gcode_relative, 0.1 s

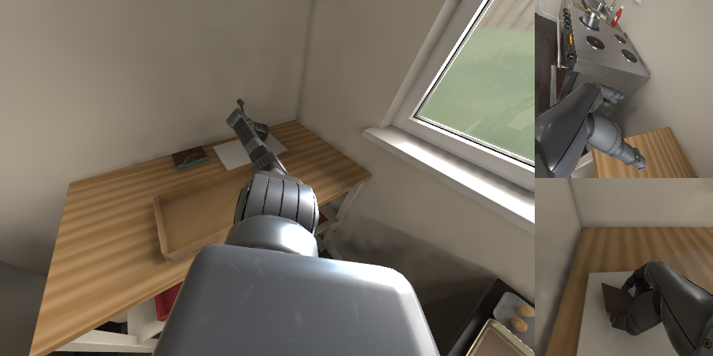R 156 -894 44, 15 -52 -84, -96 -28 0, 25, tips 15 19 124, 15 73 125, 7 44 69, -10 40 61, -21 40 55. L 440 31 302, 46 -81 -36, -84 -53 12, 96, tips 15 12 123, 21 -106 124, 4 -106 125, -13 -107 122, -28 -104 102. Base. Head -82 45. Camera 14 -84 557, 8 -70 -71, -99 -14 3

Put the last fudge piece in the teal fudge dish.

T1 G91 G1 X-0.3 Y0.2 Z5.2 A0.0 B0.0 C0.0 S9.6
